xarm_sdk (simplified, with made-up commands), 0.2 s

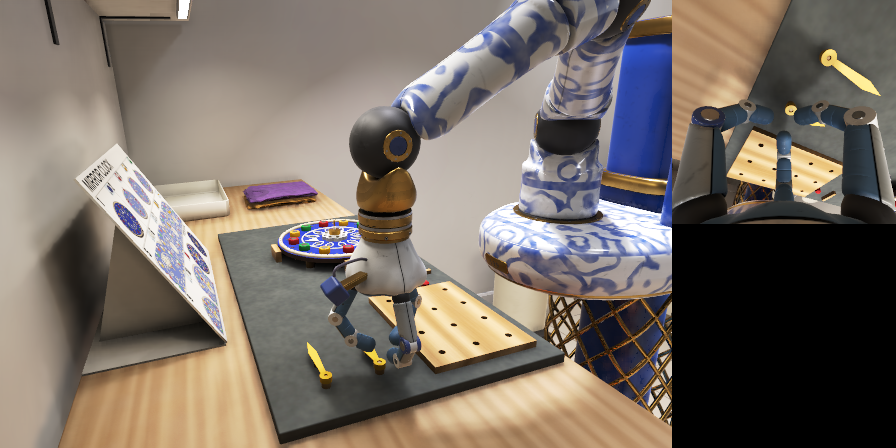R 541 230 868, 0 0 -100, 0 -100 0, 26, tips 0 -21 133, 18 11 132, -18 10 133. Base. Camera 741 656 1176, -30 -91 -29, -94 33 -4
arm.set_servo_cartesian([540.7, 230.0, 868.1, -179.9, 0.0, 0.1])
arm.set_gripper_position(155)
arm.move_thumb(0.0, -21.1, 132.9)
arm.move_index(17.7, 10.6, 132.2)
arm.move_middle(-18.2, 10.4, 132.7)
base.move(0.0, 0.0, 0.0)

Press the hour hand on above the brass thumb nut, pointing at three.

arm.set_servo_cartesian([541.0, 229.6, 867.3, -179.7, 0.1, 0.2])
arm.set_gripper_position(157)
arm.move_thumb(0.0, -21.3, 133.0)
arm.move_index(17.9, 10.8, 132.4)
arm.move_middle(-18.8, 10.9, 132.9)
base.move(0.0, 0.1, 0.0)
